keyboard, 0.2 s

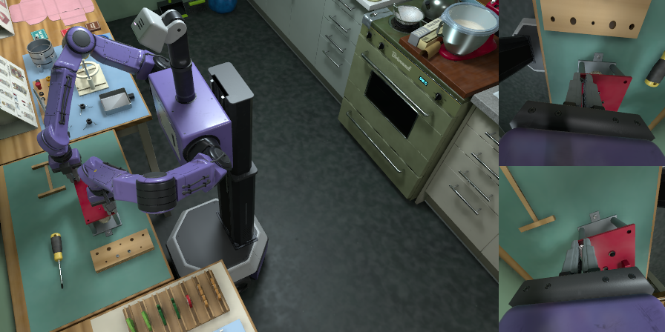R -618 1206 876, 0 100 0, 95 0 32, 9. L -458 1205 743, 0 100 0, -94 0 -35, 10. Base. Camera 1309, 1 79 61, 100 -1 0

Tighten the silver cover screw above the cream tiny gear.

R> e23 x9 L> e23 x9
